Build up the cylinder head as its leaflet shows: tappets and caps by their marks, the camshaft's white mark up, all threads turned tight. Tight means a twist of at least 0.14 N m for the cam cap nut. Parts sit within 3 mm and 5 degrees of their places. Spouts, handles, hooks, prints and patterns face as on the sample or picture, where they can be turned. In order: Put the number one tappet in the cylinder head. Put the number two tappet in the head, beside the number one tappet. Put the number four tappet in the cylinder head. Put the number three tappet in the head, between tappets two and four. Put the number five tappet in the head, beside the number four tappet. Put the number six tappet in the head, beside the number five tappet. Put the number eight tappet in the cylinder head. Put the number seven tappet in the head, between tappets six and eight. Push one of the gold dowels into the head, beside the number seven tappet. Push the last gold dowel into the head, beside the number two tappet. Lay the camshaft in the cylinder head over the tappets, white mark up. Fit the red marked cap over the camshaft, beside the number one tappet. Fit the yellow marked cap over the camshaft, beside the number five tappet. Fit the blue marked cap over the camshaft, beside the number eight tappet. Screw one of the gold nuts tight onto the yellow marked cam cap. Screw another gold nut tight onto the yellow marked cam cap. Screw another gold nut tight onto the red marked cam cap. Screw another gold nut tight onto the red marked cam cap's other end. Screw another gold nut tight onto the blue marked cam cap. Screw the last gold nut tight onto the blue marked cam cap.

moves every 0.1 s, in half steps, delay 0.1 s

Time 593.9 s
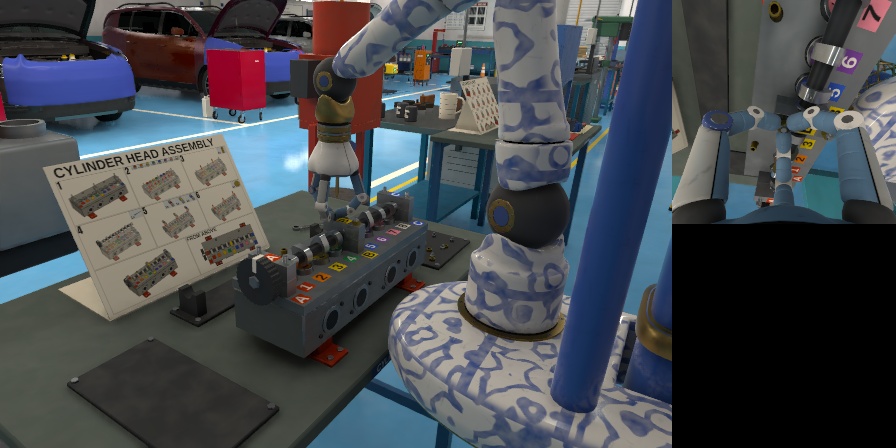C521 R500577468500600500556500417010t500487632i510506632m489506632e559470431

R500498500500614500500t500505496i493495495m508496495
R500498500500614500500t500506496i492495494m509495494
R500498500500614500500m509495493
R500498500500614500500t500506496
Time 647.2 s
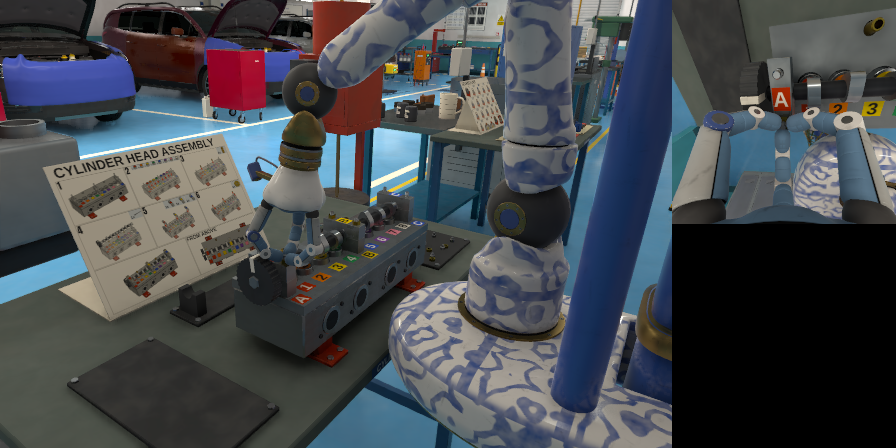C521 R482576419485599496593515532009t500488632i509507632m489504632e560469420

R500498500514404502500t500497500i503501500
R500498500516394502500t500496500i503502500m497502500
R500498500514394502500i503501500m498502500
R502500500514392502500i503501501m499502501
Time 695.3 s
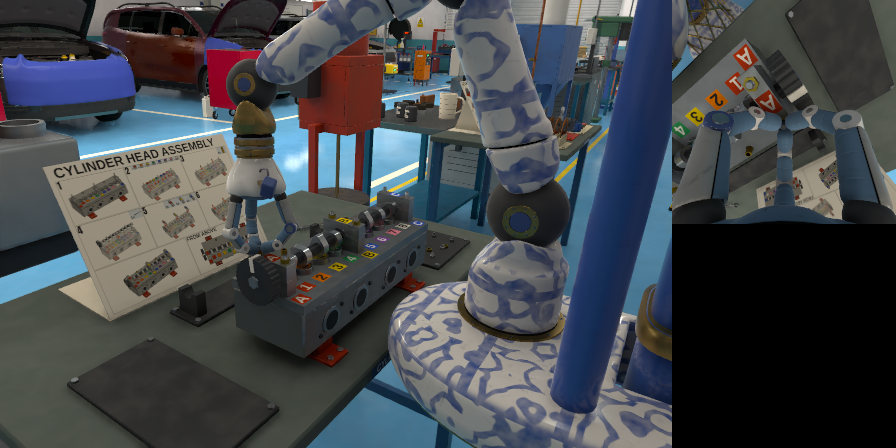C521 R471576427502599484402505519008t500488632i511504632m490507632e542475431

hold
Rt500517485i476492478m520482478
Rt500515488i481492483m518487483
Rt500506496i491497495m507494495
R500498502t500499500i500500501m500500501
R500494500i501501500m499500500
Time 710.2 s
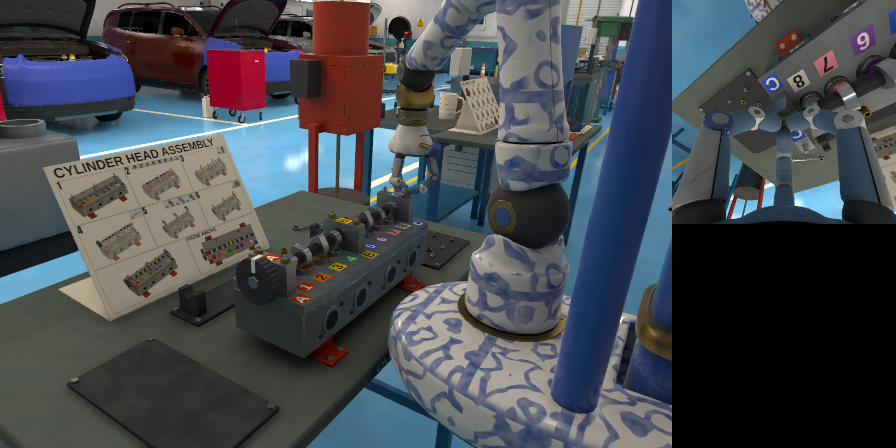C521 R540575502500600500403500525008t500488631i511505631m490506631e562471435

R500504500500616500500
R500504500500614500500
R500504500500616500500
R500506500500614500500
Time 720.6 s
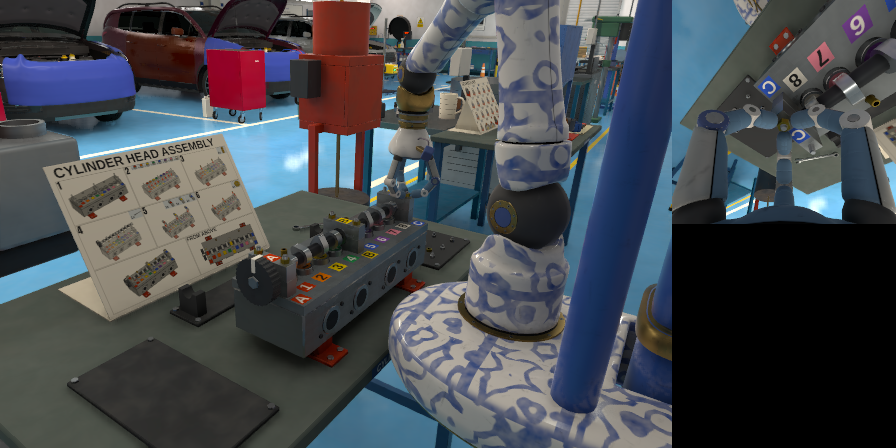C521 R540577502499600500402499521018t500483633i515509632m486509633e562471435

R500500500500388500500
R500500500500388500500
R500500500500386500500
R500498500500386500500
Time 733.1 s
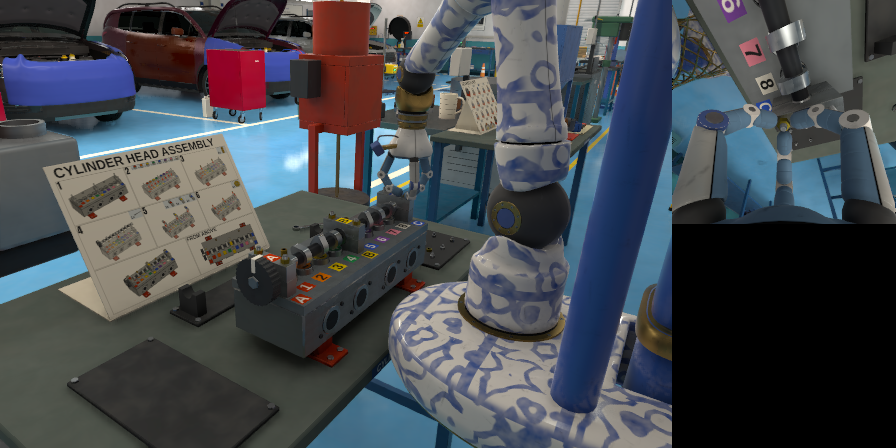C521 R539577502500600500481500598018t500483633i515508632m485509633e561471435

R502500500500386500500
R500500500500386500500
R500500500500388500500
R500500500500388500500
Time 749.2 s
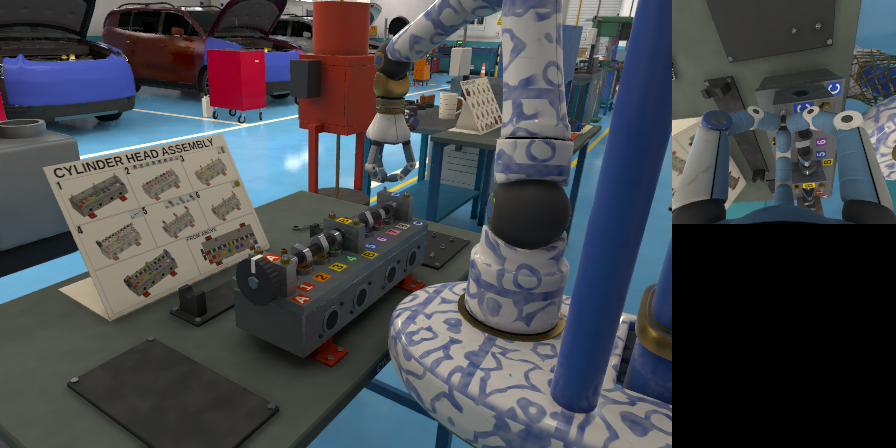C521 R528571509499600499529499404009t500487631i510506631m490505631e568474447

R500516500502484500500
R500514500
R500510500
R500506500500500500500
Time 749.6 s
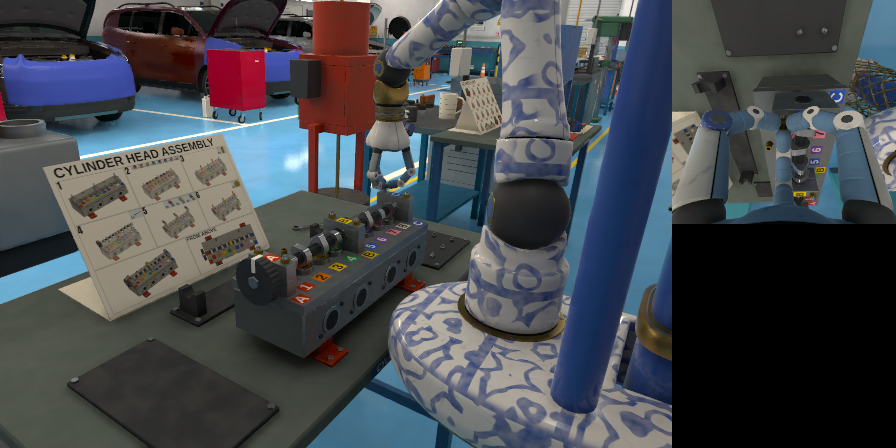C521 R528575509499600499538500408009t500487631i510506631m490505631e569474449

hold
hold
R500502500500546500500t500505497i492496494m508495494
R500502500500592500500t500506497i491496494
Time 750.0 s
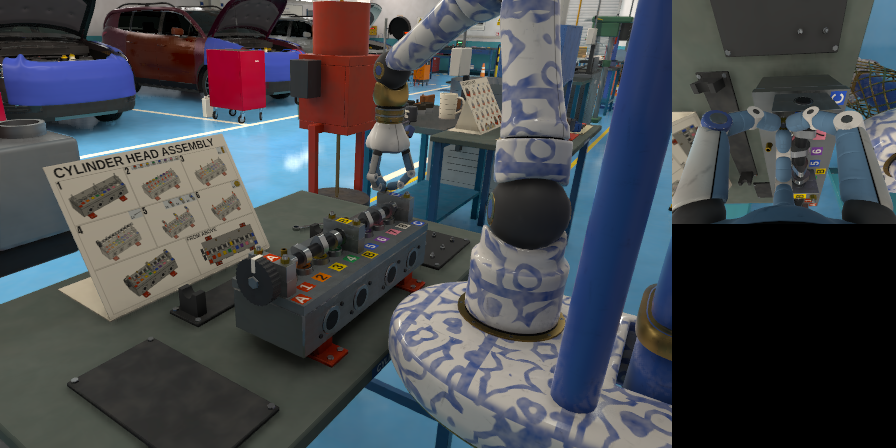C521 R528575509499600499538500408008t500487631i510506631m489505631e569474449

R500502500500612500500
R500502500500616500500m509494494
R500502500500616500500
R500502500500614500500
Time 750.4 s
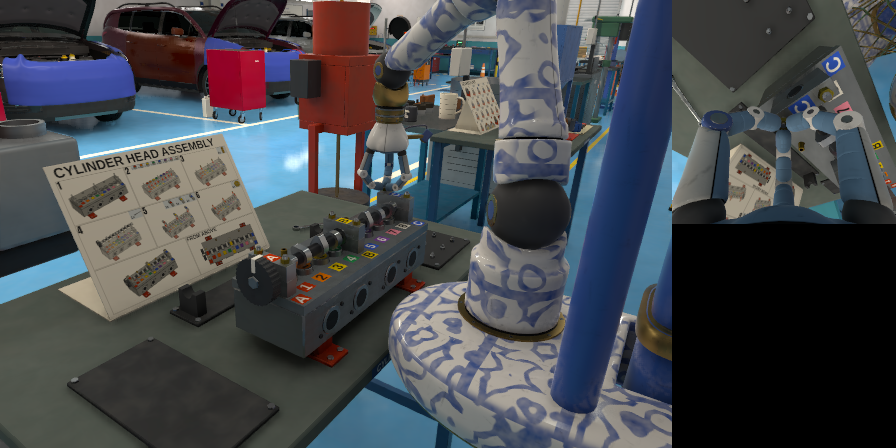C521 R528575509499600500467499406008t500488631i510506631m489506631e566474448

R500502500500614500500
R500502500500616500500
R500502500500616500500
R500502500500614500500
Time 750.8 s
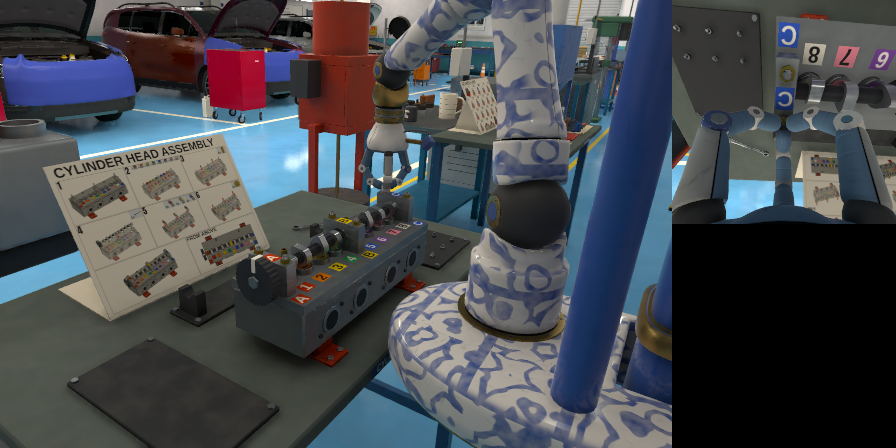C521 R528576509499600500408499461008t500488631i510506631m490505632e564474446

R500502500500614500500
R500502500500616500500
R500502500500616500500
R502502500500614502500
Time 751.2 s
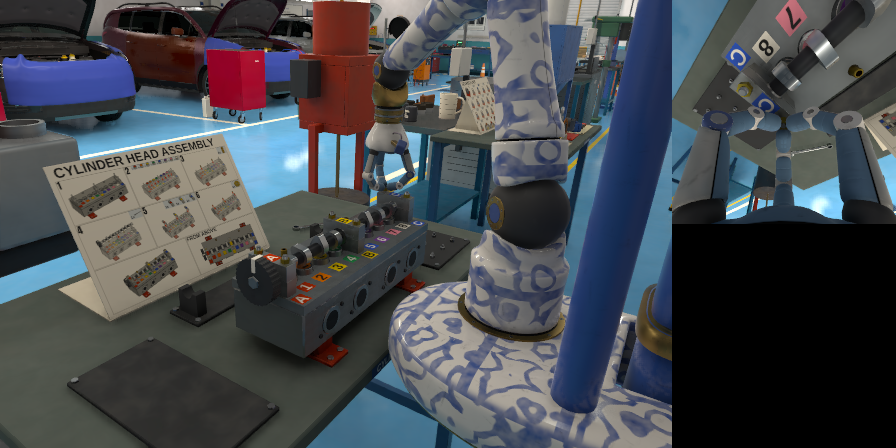C521 R528576509500600500410500543008t500488631i510506631m490505632e562474446

R502502500500614502500
R502502500500616500500
R500502500500616500500
R500502500500614500500
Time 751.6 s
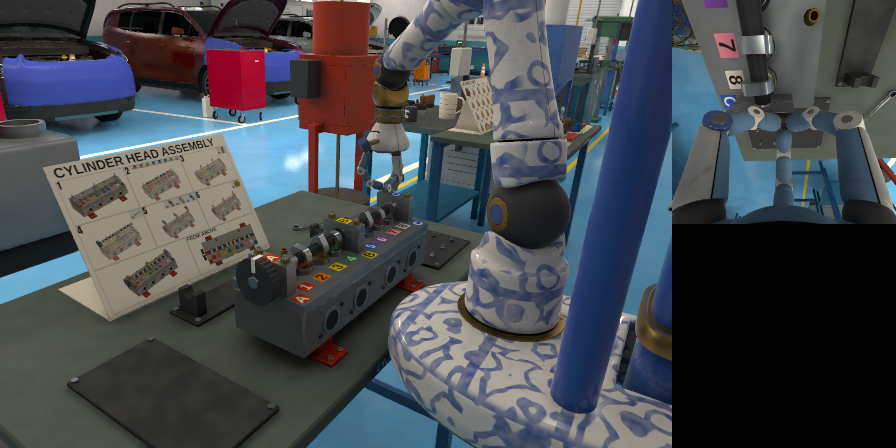C521 R528576509500600500471500596008t500488631i510506631m490506632e560474445

R500502500500614500500
R500502498500614500500
R500502498500616500500
R500502498500616500500
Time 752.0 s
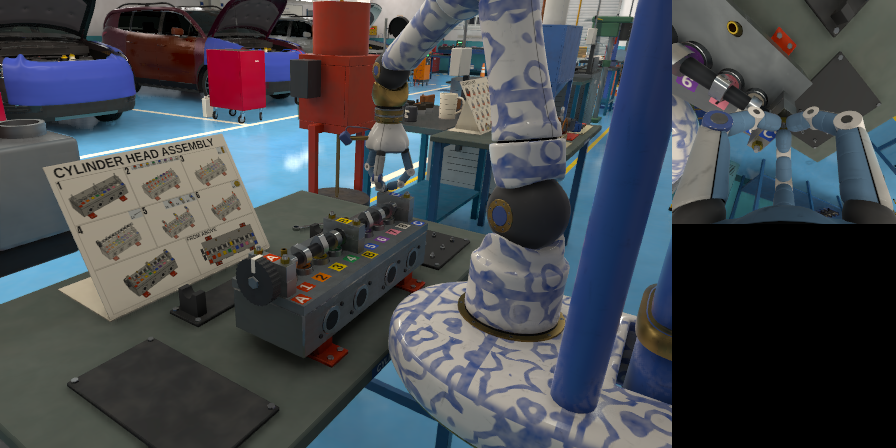C521 R528576509500600500551500586008t500488631i510506631m490506632e558474444

R500502498500614500500e498500500
R500502498500616500500
R500502498500616500500
R500502498500614500500
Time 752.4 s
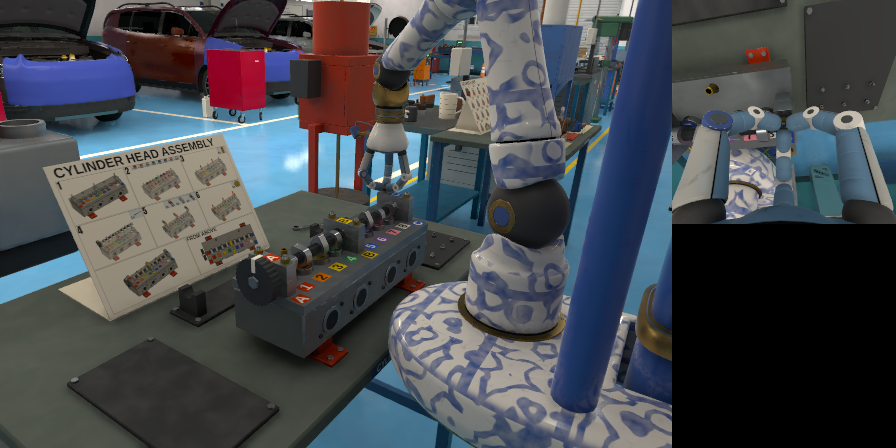C521 R529576509500600499598500520008t500488631i510506631m490506632e557474444

R500502500500614500500
R500502500500608500500t500504497i493496495m507495495
R498504500500578500500t500501499i498499498m502498498
Rt500499500i501500500m499500500
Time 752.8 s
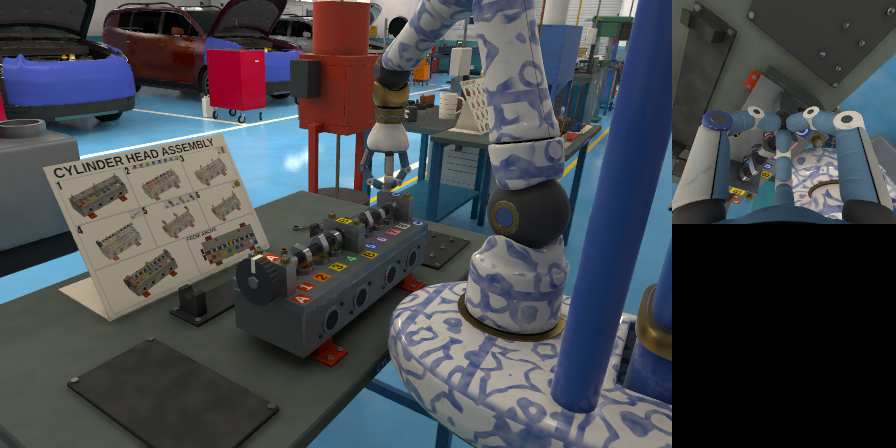C521 R529576509499600499582500442008t500488631i510506631m490505632e555474443

R498502500500470500500i501501500m499501500
R500502500500418500500t500498500i502501500m498501500
R500502500500392500500t500497500i503501500m497501500
R500502500500386500500t500497500m498501500
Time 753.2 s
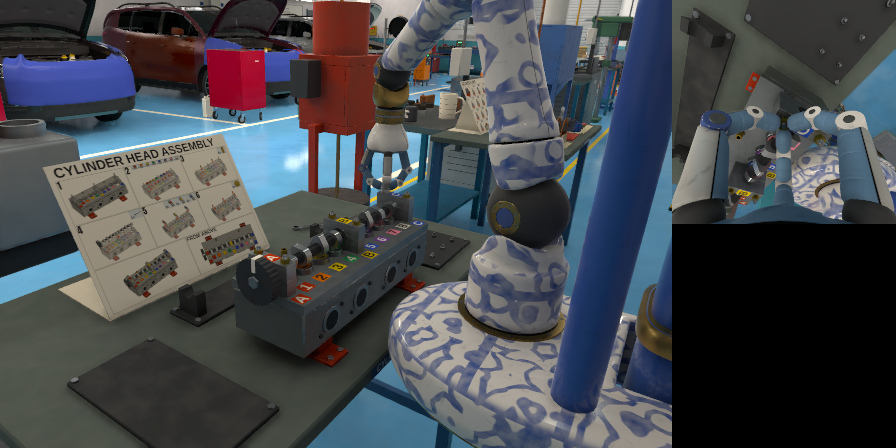C521 R528576509499600499589500454011t500486631i511507631m488506631e556474443

R500500500500386500500
R500498500500386500500
R500498500500386500500t500500501i501501501m499501501
R500500500500386500500
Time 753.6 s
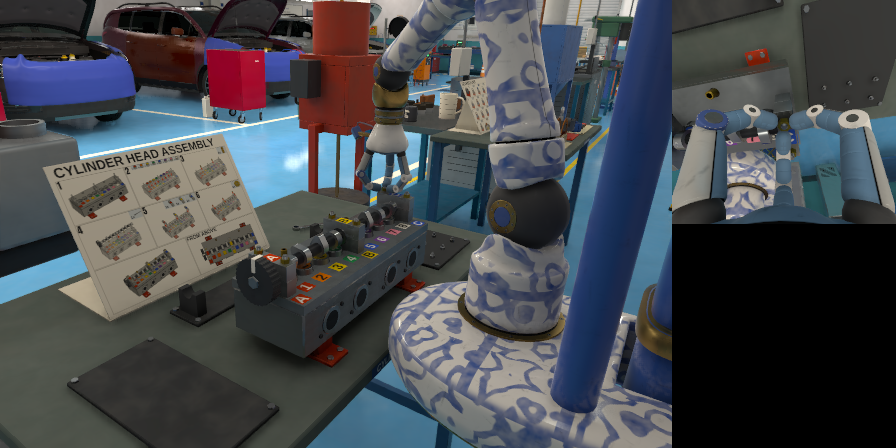C521 R528576509500600499594500534016t500484631i513508631m486507631e557474444

R500500500500386500500t500500501i501501501m499501501
R500500500500386500500
R500500500500388500500t500499500
R500500500500388500500e515500506
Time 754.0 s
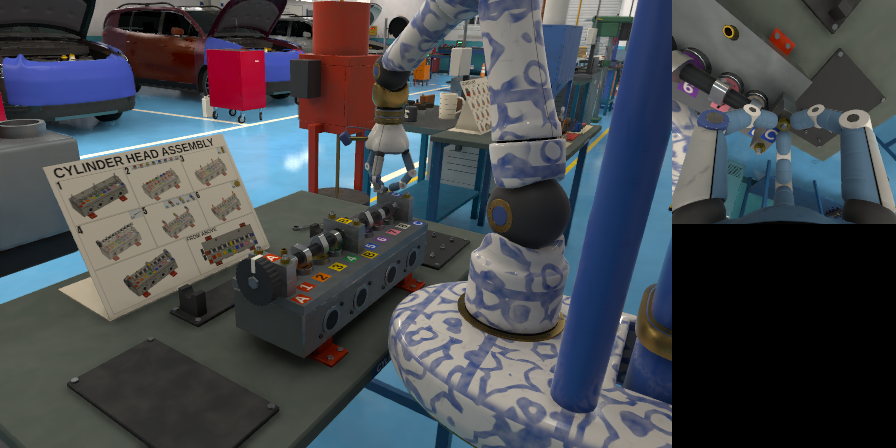C521 R528576509500600500537500593018t500483632i514508632m486508632e558474444

R500500500500388500500
R502500500500388500500
R500500500500386500500
R500500500500386498500
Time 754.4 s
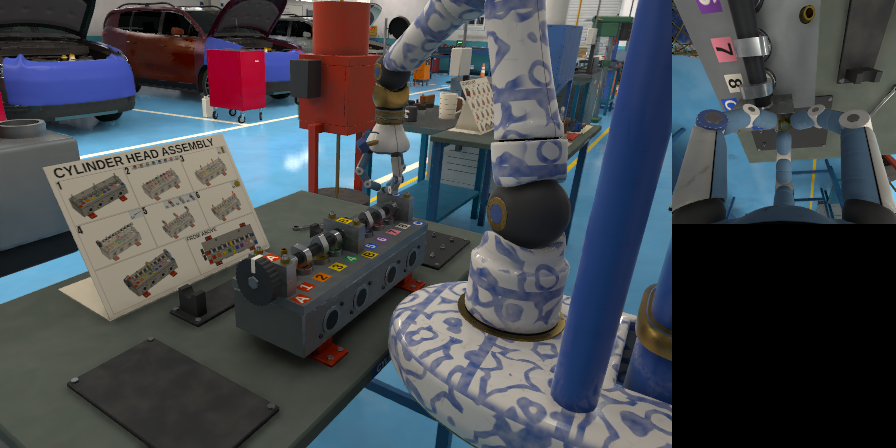C521 R528576509499600500457500590018t500483632i514508632m486508632e561473445

R500500500500388498500
R500500500498386500500
R500500500498386500500
R500500502500386500500
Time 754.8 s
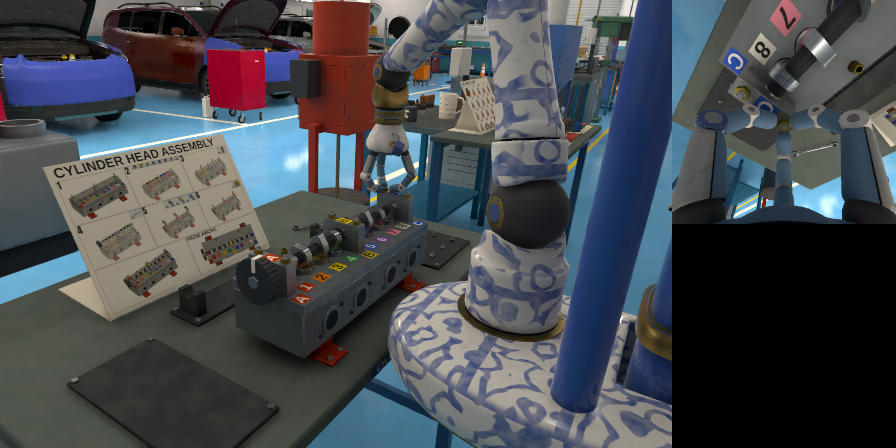C521 R528576509499600500404499529018t500483632i514508632m486508632e562474446

R500500500500386500500
R500500500500388500500
R500500500500388500500
R500498500500386500500e515502508
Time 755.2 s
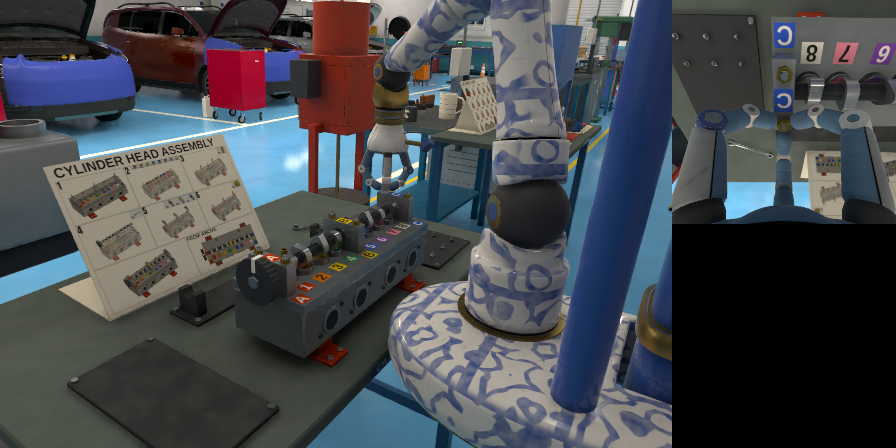C521 R528576509499600499414499448018t500483632i514508632m486508632e564474447

R500498500500386500500
R502500500500386500500
R500500500500388500500
R500500500500394500500t500503500i498499500m502499500
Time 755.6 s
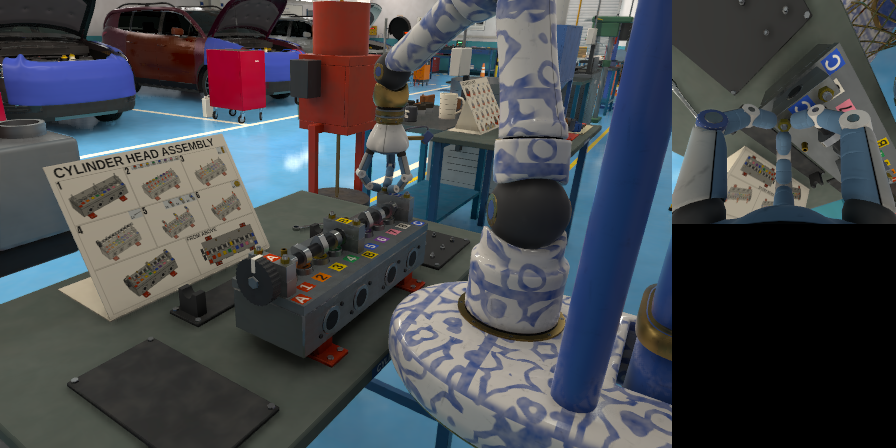C521 R528576509499600499482499402018t500483632i514508632m485508632e567474449

R500500500500424500500t500505500i496498500m504498500
R500500500500460500500m504498500
R500500500500484500500t500504500i496498500m502499500
Rt500501499i498498498m503499498
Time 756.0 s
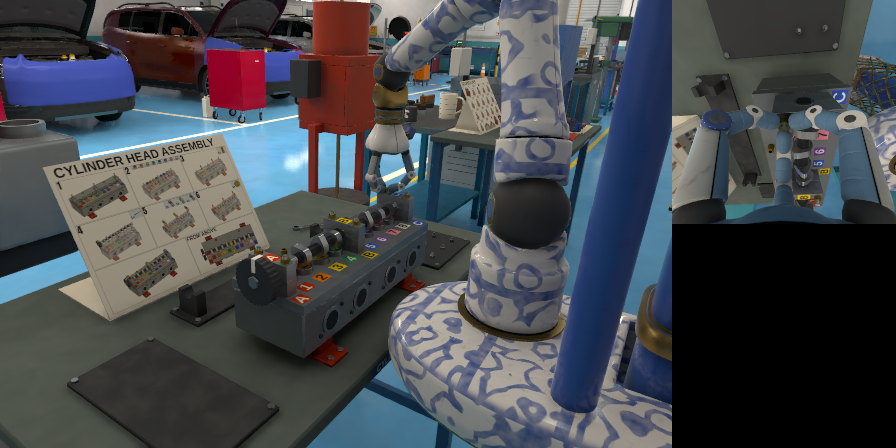C521 R528576509499600499537499407013t500486633i512507633m488507633e568475450

Rt500504497i494496495m507496495
Rt500506495i491494492m511494492
R500500500500508500500t500507495i491494493
R500500500500548500500
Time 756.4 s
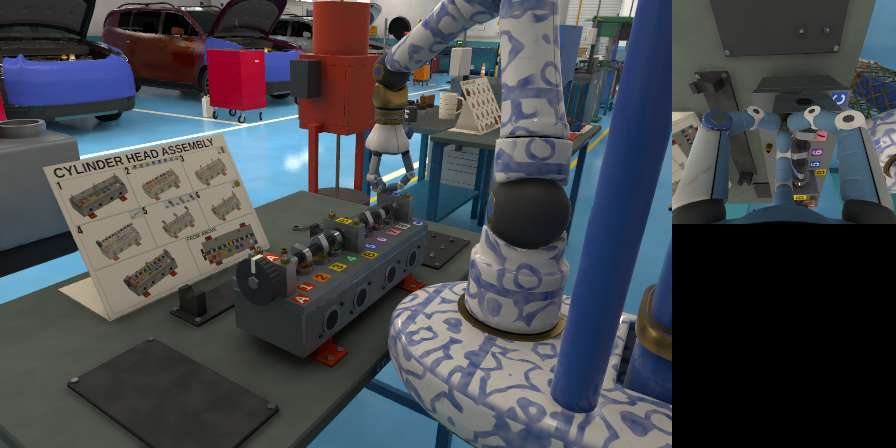C521 R528576509499600499538499408010t500487632i511506632m489506632e569475450

R500500500500588500500
R500500500500608500500
R500500500500612500500
R500500500500614500500
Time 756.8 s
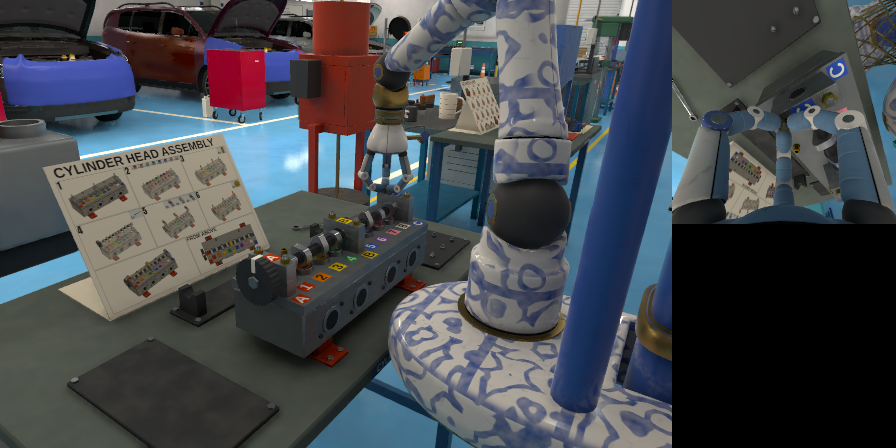C521 R528576509499600499476499403010t500487632i511506632m489506632e567474449

R502500500500614500500
R500500500500614500500
R500500500500614500500
R500500500500614500500
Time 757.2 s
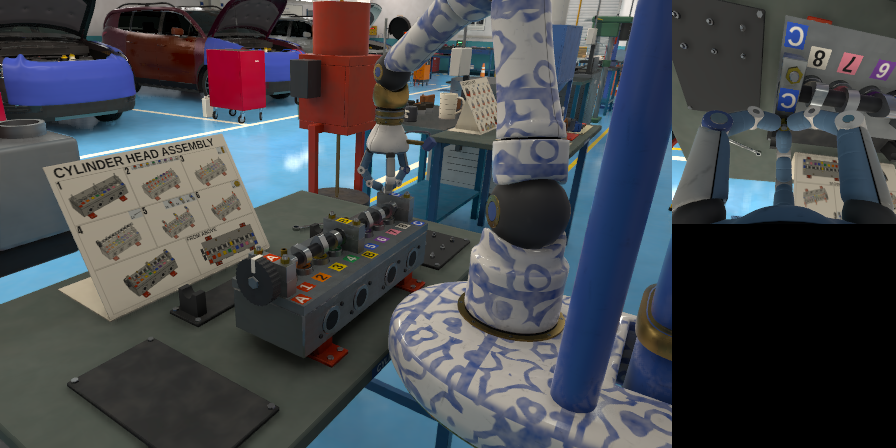C521 R528576509499600499412499453010t500487632i511506632m489506632e564474447

R500500500500614500500
R500500500500614500500
R500500500500612500500
R500500500500612500500
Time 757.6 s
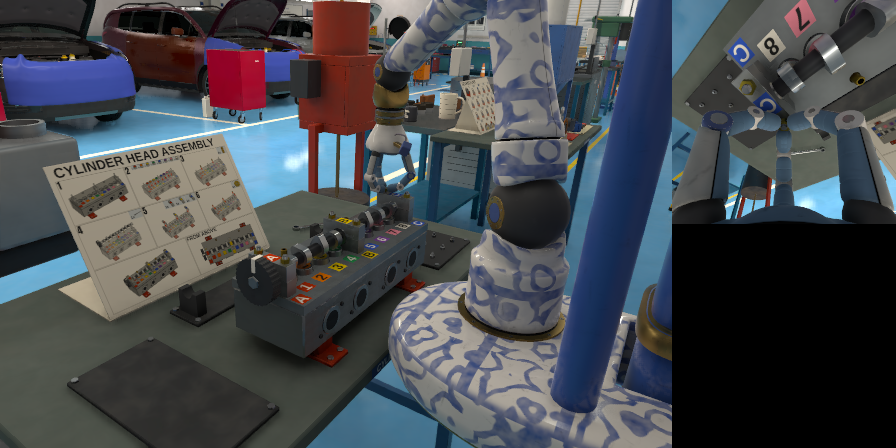C521 R528576509499600500406499534010t500487632i511506632m489506632e562474446

R500500500500614500500
R500500500500614500500
R500500500500614500500
R500500500500614500500
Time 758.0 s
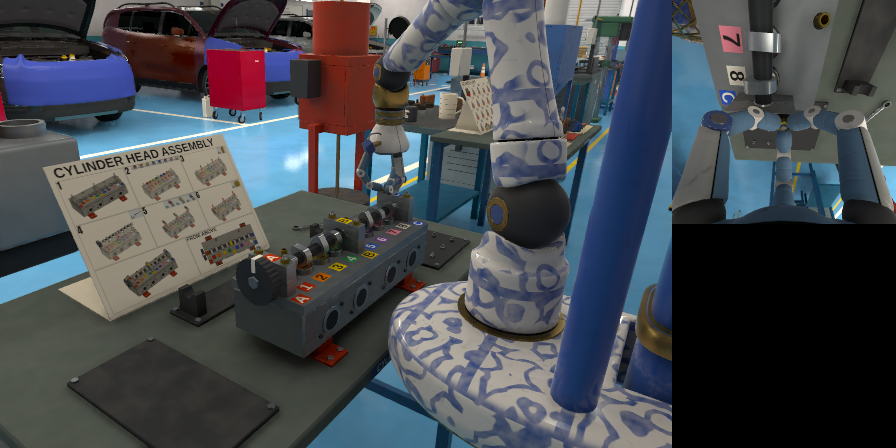C521 R528576509499600500461500592010t500487632i511506632m489506632e560474445

R500500500500614500500
R500500500500614500500i490496494m509494493e498500498
R500500500500612500500
R500500500500614500500
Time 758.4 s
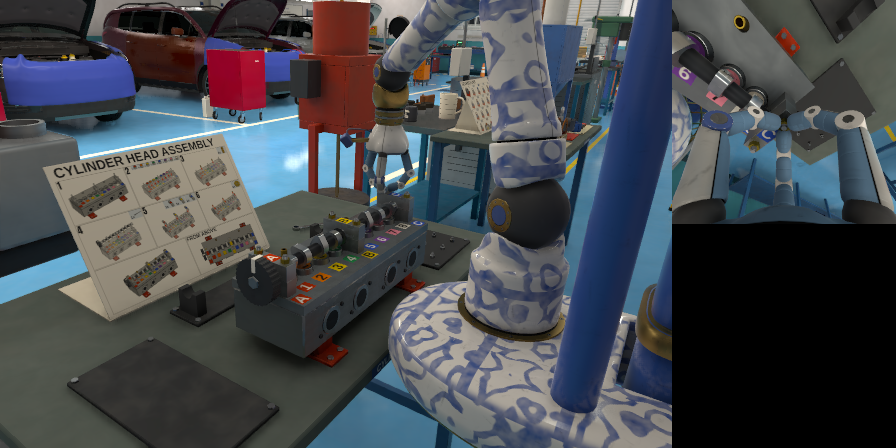C521 R528576509499600499543501590010t500487632i511507632m489506632e559474445

R500500500500614500500
R500500498500614500500
R500500498500612500500
R500500500500612500500i492494494m510496493
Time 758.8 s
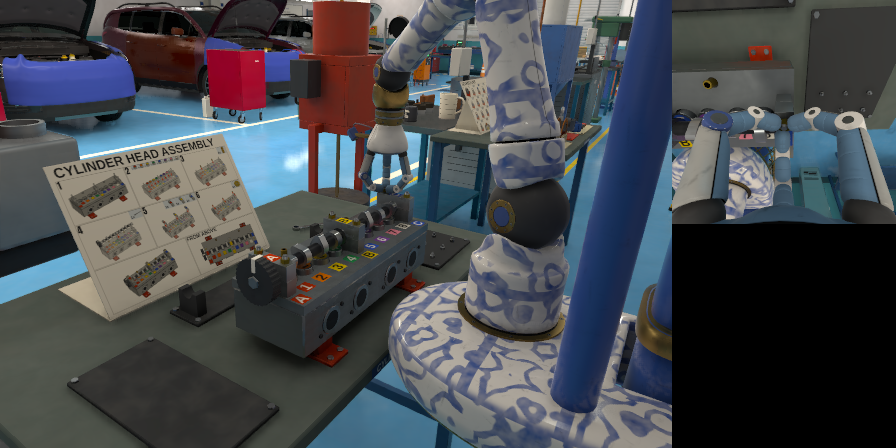C521 R528577509499600499596501529009t500488631i510508632m488504632e557474444

R500500500500614498500
R500500500500614498500
R500500500500606500500t500504497i495494495m508498495
R500500500500576500500t500501499i498498498m503499498
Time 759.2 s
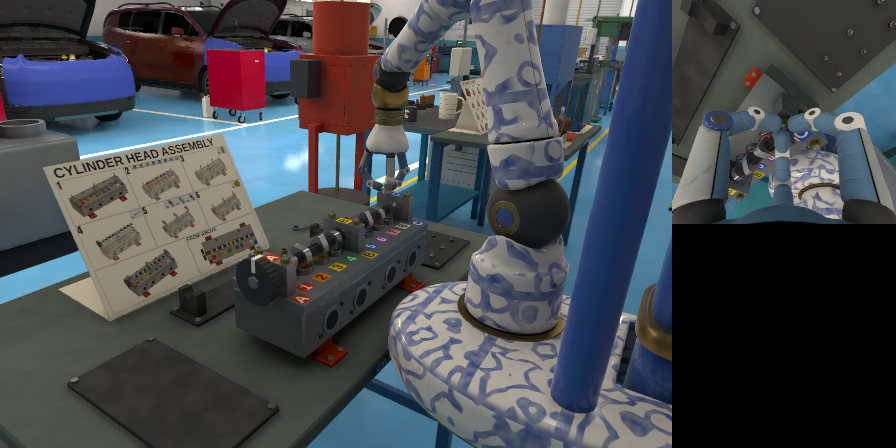C521 R528577509500600499586500449009t500488631i509508632m489504631e555474443

Rt500499500i500501500m499500500
R500500500500470500500t500499500i501501500
R500500500500416500500t500498500i501501500m498501500
R500500500500392500500t500498500i502501500m498501500
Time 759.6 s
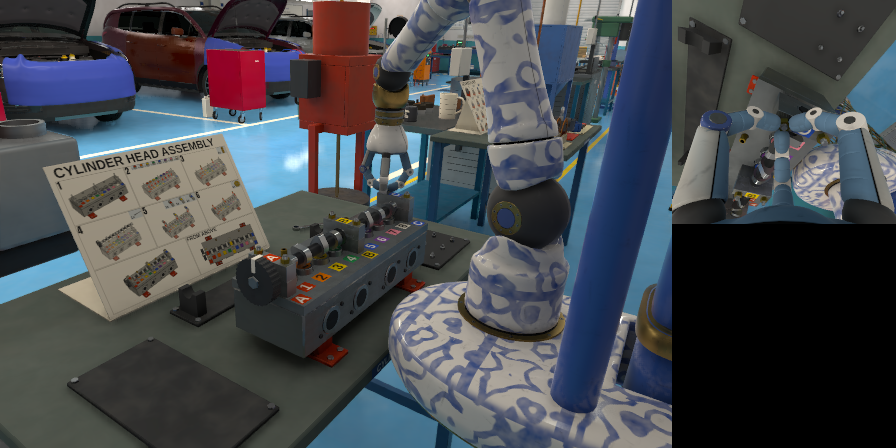C521 R528577509499600499583500445012t500487631i511509632m487504632e554474443

R500500500500386500500t500498500
R500500500500386500500m499501500
R500500500500388500500
R500500500500388502500i501499500m499502500e517498504
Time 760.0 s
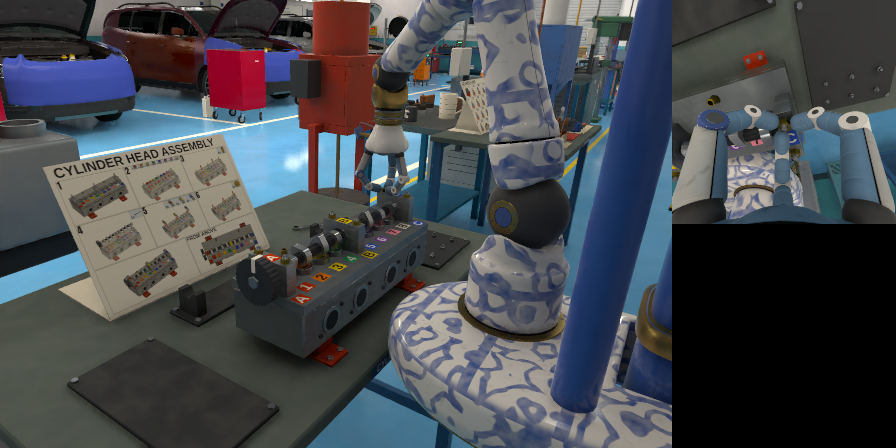C521 R528577509500600499597500525016t500484631i512510632m486506632e556474444

R500500500500388502500t500499501i502499500
R502498500500386500500m500502500
R500500500500386500500t500499501m500502501
R500500500500386500500i501500501
